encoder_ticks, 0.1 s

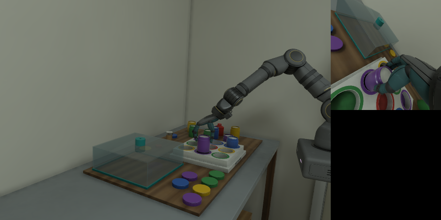R joints 23 42 53 103 -83 34 72, 554 155 112, 0 0 -100, 99 10 0, 47, tips 13 9 105, 18 67 105, 3 68 106. Torso joints 529. Base. Camera 312 1167 420, 38 -91 -18, -92 -39 4
2315,2526,2651,3215,1098,2439,2866,47,13,9,105,18,67,105,3,68,106,529,0,0,2048

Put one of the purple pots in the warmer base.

2293,2545,2621,3217,1053,2424,2911,32,13,30,102,17,54,103,4,59,103,529,0,0,2048
